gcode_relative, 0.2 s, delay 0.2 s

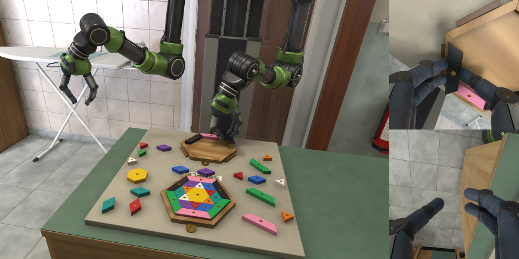R 395 -478 979, 0 0 -100, -23 97 0, 27, tips 0 -23 145, 12 22 147, -12 22 147. L 364 15 894, -9 15 -98, 48 -86 -17, 15, tips 0 15 145, 12 -17 146, -12 -17 146. Base. Camera 1164 6 1307, -89 -11 -45, -15 99 5

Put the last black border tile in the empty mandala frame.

T2 G91 G1 X0.9 Y-1.9 Z-5.5 A0.0 B0.0 C0.0 S0.4
